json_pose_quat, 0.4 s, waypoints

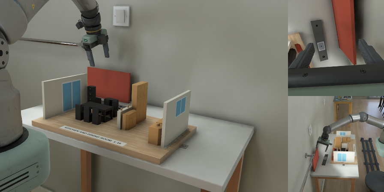R 745 276 196, 32 0 -95, 95 -8 32, 88. Base. Camera -236 -490 360, 85 46 -25, 49 -87 5
{"arm": {"position": [0.745, 0.276, 0.196], "rotation": [0.109, 0.724, 0.670, 0.117], "gripper": 0.088}, "base": [0.000, 0.000, 0.000]}

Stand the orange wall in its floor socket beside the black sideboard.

{"arm": {"position": [0.772, 0.280, 0.160], "rotation": [0.122, 0.692, 0.701, 0.122], "gripper": 0.087}}
